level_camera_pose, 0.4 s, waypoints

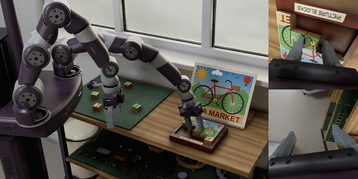R -127 834 1313, 0 100 0, 21 0 98, 94. L 224 1032 1505, 24 96 -16, -80 29 53, 48. Base. Camera 1085, -3 48 88, 100 6 0
R468708578500600500521500598094 L556758626524596484420529553048 B500500500

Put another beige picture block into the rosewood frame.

L558758625
